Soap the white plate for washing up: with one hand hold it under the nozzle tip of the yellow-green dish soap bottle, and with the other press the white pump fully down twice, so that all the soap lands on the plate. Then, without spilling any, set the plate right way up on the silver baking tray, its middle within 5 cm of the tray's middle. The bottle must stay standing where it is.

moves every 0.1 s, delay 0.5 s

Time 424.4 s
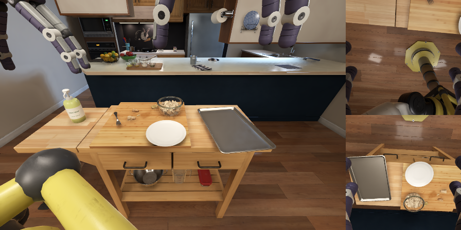C533 R518499327500600500400500492202t529383735i529616735m471616735r471384735e575452230 L394519357500600500600500507202t529617735i529383735m471383735r471617735e320479276

hold
R500498500 L500498500e497502505
R500493500e507497505 L500493500e492504513
R500487500e511492508 L500487500e489501519
R500481500e510487509 L500481500e490496520
R500476500e508485509 L500476500e493491519
R500473500e506484508 L500474500e495487517
R500476500e505484507 L500476500e497486513
R500478500e504483506 L500478501e497485511
R500480500e504483505 L500480500e497485510
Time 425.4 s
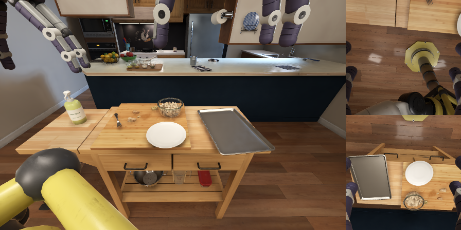C533 R518499327500600500400500492202t529383735i529616735m471616735r471384735e578453233 L394519357500600501600500508202t529617735i529383735m471383735r471617735e316484283

R500480500e504483505 L500480500e498485509
R500480500e504483504 L500479500e498484509
R500480500e504483504 L500480500e498485508
R500481500e504483504 L500482500e498485507
R500481500e504483504 L500481500e499483506
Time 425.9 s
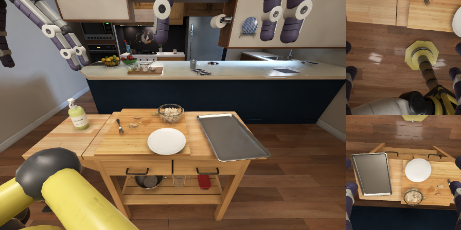C533 R519497327500600500400500492202t529383735i529616735m471616735r471384735e581456237 L394517357500600501600500507202t529617735i529383735m471383735r471617735e314488290

R501481500e504483504 L500480500e500482503
R501480500e504484505 L501480500e500480501
R500481500e506484505 L501483500e499481501
R499488500e508485505 L500488500e497485501
R500495501e507493505 L499494501
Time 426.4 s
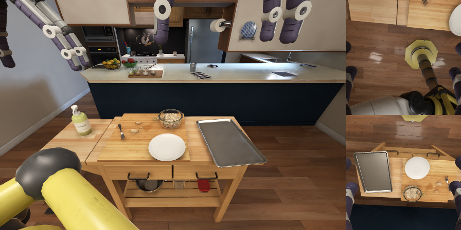C533 R519498328500600500400500492202t529383735i529616735m471616735r471384735e583457239 L395517357500600500600500508202t529617735i529383735m471383735r471617735e313491294

Re504500504
R500500500 L500500500
hold
hold
R500502500500497501500 L502506500499501497500e497503495
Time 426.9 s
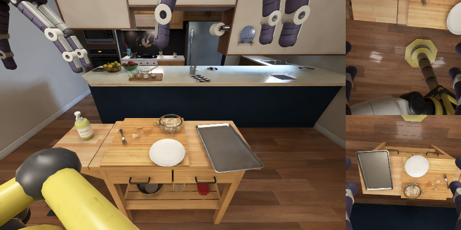C533 R519499328500600500400500492202t529383735i529616735m471616735r471384735e585460241 L395519357500600500600500507202t529617735i529383735m471383735r471617735e313492294

R501506500499492503500t500506500i500494500m500494500r500506500 L503516502498503493500e492508489
R502512500498486505500t500512500i500488500m500488500r500512500 L505530503497506486500e482521485
R503517500497480508500t500511500i500489500m500489500r500511500 L508541504497508480500e474534482
R503519500497478509500t500508500i500489500m500489500r500511500 L509547505497508476500e472540479
R503519501498478510500t500506500i500489500m500489500r500511500 L510548505497508476500e475538476
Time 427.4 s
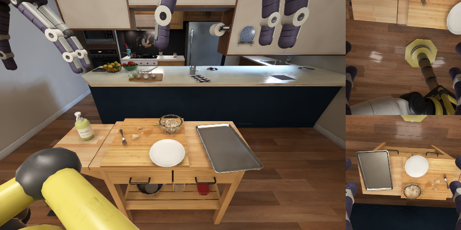C533 R519500328500600500400500491202t529383735i529616735m471616735r471384735e587460242 L395520358502600500600498507202t529617735i529383735m471383735r471617735e312492294

R503517500498478509500t500505500i500489500m500489500r500511500 L510546504498508477500e478536477
R503516499499481509500t500506500i500489500m500489500r500510500 L510542503499506479500e480540484
R502514500500483508500t500507500i500489500m500489500r500511500 L508538504500505482500e481543489
R503514500500484508500t500508500i500489500m500489500r500511500 L508537503501505483500
R503516500500482509500t500508500i500489500m500489500r500511500 L510540503501505482500
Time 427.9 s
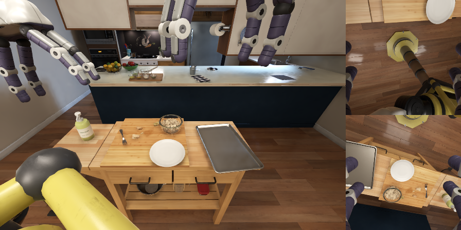C533 R520508327487599495411486457173t529399735i529598735m471598735r471402735e601469248 L401541359535593490593464494202t529617735i529383735m471383735r471617735e301508285

R503519500501479510500t500509500i500489500m500489500r500511500 L512546505502505480500
R504521500502477512500t500509500i500489500m500489500r500511500 L516551506503507480500
R504523499503475514500t500509500i500490500m500490500r500510500 L525550509505509486500
R505525500504474515500t500510500i500496500m500496500r500504500 L535545513508511493500
R505526500505475516500t500510500i500497500m500497500r500504500 L544536516510512503500
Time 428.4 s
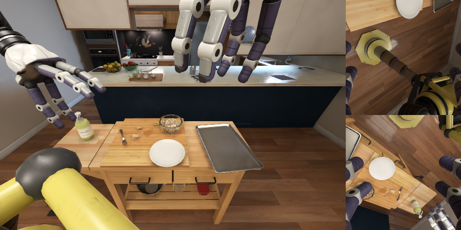C533 R520517327475596489435474429144t529411735i529580735m471580735r471419735e614481254 L408562361565574483572432485202t529617735i529383735m471383735r471617735e291531280

R505523500505478515500t500510500 L545527517511513509500
R504521499506481513500t500502499i500490499m500490499r500509499 L542520515511513511500
R504521500507483513500t500513499i500474497m500474497r500526497 L539517514510512510500
R505522500507485512500t500507499i500493499m500493499r500507499 L538516514509511510500
R507523501507487512500t500499500i500510501m500510501r500490501 L537516514508511509500
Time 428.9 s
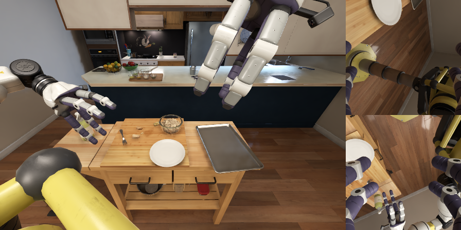C533 R521527326460590481477471407118t529425735i529569735m471569735r471431735e626497261 L421584365578557475549419468202t529617735i529383735m471383735r471617735e289545286

R508526500510489513500 L537516511508511509500
R510530501512490513500e532538488 L536516509507510509500
R512531500512490513500e532538484 L537515507507509509500
R513534500514491513500 L537516505509508511500e548520557
R514538502516492513500e535547476 L539517504511507514500e556515555
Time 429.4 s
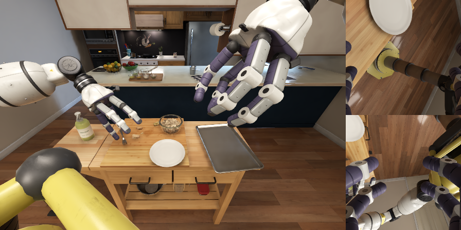C533 R523540326446581477519485403095t529437734i529558734m471558734r471442734e640523266 L444596373558576470551438441202t529617735i529383735m471383735r471617735e303556330

R515539502516493514500e535537470 L542516502512506515500
R515536501516494513500e531534470 L542517499512505516500
R513535501515495511500e526541473 L539519497513504516500
R512532501514495510500e519545476 L539519497513503515500e571502541
R510527501512496509500 L536524497512503514500e563492532
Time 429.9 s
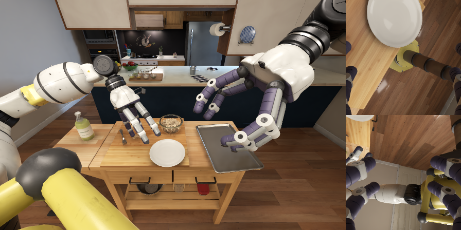C533 R528555326433573484536513408108t529433734i529566735m471566735r471433735e654540260 L460604377539588472550454427202t529617735i529383735m471383735r471617735e321567355

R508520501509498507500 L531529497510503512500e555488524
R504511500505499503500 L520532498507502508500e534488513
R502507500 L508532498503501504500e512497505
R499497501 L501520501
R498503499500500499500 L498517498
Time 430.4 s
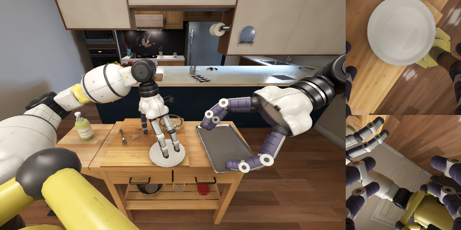C533 R534573328420560494541547421108t529433734i529566735m471566735r471433735e668563247 L480614377511599492553487416202t529617735i529383735m471383735r471617735e356572381

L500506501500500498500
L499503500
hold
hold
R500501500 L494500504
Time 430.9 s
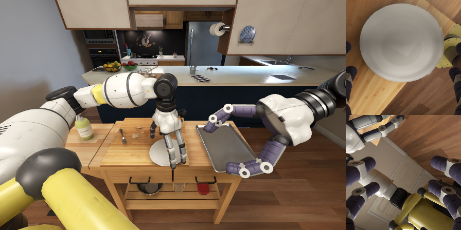C533 R535576328418556497540554425108t529433734i529567735m471567735r471433735e671571243 L487628377498600500552501414202t529617735i529383735m471383735r471617735e374567389

L487500508
L479500513500499499500
L475501516500498500500
L479505514500498500500
L486510509
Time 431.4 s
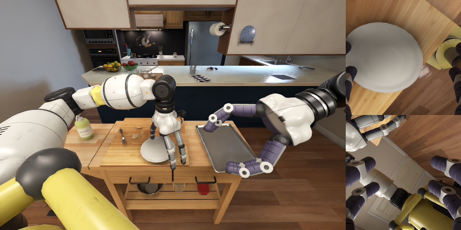C533 R535576328418557497540554426108t529433734i529567735m471567735r471433735e671571242 L487629377500600500552500414202t529617735i529383735m471383735r471617735e372568388

L493515504
L498517501
L500514500
L501510500t500494500i500506500r500494500
L500505499t500488500i500512500r500488500
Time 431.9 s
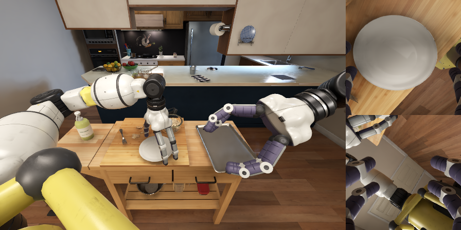C533 R535576328418557497539554426108t529433734i529567735m471567735r471433735e671571242 L476631385501600499554499416202t529617735i529383735m471383735r471617735e360569383

Lt500489500i500507500r500489500
L500500500t500492499i500497500r500489499
Lt500495500r500496500
Lt500495500r500502500
Lt500504501i500506502m500504502r500496501
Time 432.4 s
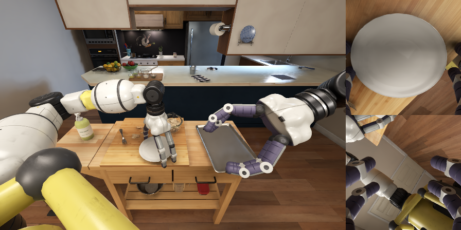C533 R535576328418557497540554426108t529433734i529567735m471567735r471433735e671571242 L476637385500600500554500416195t529610735i529388734m471382734r471609735e359572382

Lt500498502i500519504m500517505r500482502
Lt500487503i500532506m500530507r500468503
Lt500478504i500540506m500540508r500459503
Lr500457504
Lr500457503
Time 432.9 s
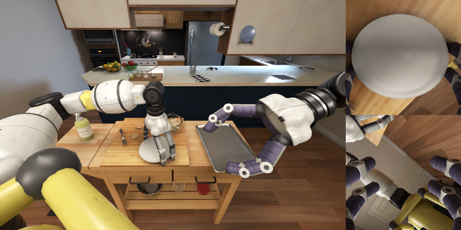C533 R535576328418557497540554426108t529433734i529567735m471567735r471433735e671571242 L476637385500600500554500416188t529601735i529387735m471384735r471603735e359572382

R499500501
R496503505502500501500 L500498500
R492507511506501501500t500506500i500494500m500494500r500506500 L500495500
R485514521511501503500t500512500i500488500m500488500r500512500 L498489501500501500500
R478521530517502504500t500512500i500488500m500488500r500512500 L494483503500504500500
R471527539522503505500t500512500i500488500m500488500r500512500 L487477507500510500500
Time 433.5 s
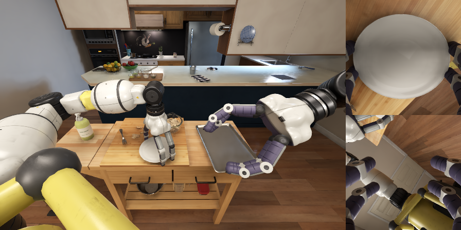C533 R535576328418557497540554426108t529433734i529567735m471567735r471433735e671571242 L476637385500600500553500415177t530597737i529395736m471390736r471601734e358572382

R468530545524504505500t500512500i500488500m500488500r500512500 L480475511500516500500e483489492
R467531547525505506500t500512500i500488500m500488500r500512500 L474474515500522501500e480488490
R465532547526506506500t500512500i500487500m500487500r500513500 L471474518500526501500e481489489
R465531547526507505500t500512500i500487500m500487500r500513500 L473474519500528501500
R465530545525507504500t500512500i500487500m500487500r500513500 L474476519500528501500
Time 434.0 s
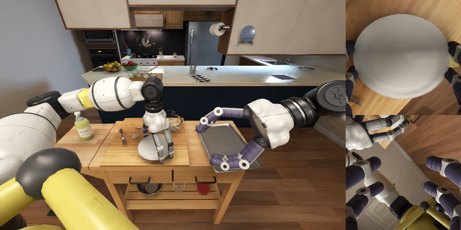C533 R525585342415551511536572441081t529447734i529554735m471554735r471446735e667581246 L473631386500600500547500412177t530597737i529395736m471390736r471601734e356569381

R464527540520506504500t500502500i500496499m500496499r500504499 L478480517500528501500
R464523534514505503500t500509498i500486496m500486496r500514496 L482483515501527501500
R466516527508505502500t500502500i500496499m500496499r500504499e477512516 L487487511501524501500
R469512520504504501500t500510497i500486496m500486496r500514496 L491490508501521501500
R478508513t500500501i500502502m500502502r500498502 L495494505501515501500
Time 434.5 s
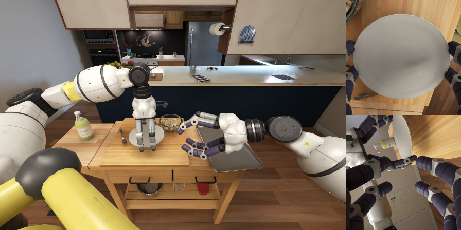C533 R507600368413534535527593476040t529467734i529533735m471533735r471466735e655604253 L459617395501600500500500400177t530597737i529395736m471390736r471601734e346564375

R487505507t500505498i500493498m500493498r500507498 L498497503501509501500
R495501503t500496501i500505502m500505502r500495502 L499498501501503501500
R499500501t500498502i500505502m500505502r500495502
Rt500497502
hold
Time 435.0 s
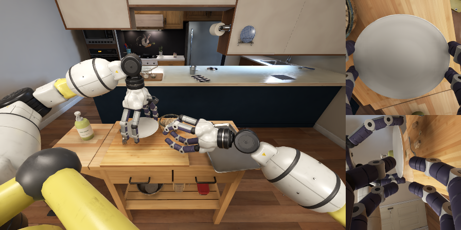C533 R491608381413526543523597488020t529476732i529521732m471521732r471479732e644613260 L452612401501600499459500409177t530597737i529395736m471390736r471601734e343564373

R499500500
R494502503
R488503508
R480506513
R474507515
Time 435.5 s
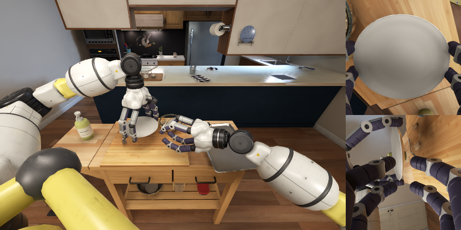C533 R489608382414526544523597488028t529473735i529527734m471527734r471473734e641612262 L451612401500600500455500411177t530597737i529395736m471390736r471601734e342564373

R474507514
R476506513
R480505511
R483505509
R487504507
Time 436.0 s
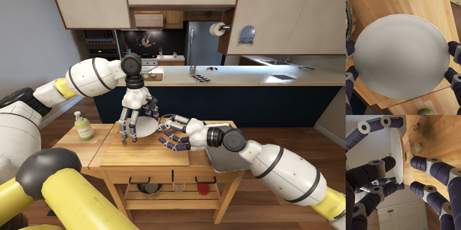C533 R483610386414526543523597488028t529473735i529527735m471527735r471473734e637613266 L451612401500600500455500411177t530597737i529395736m471390736r471601734e343564373

R491503505
R496501502 Lt499483502i501536505m501537507r501456503
R499501500
hold
R500500500t500505500i500495500m500495500r500505500
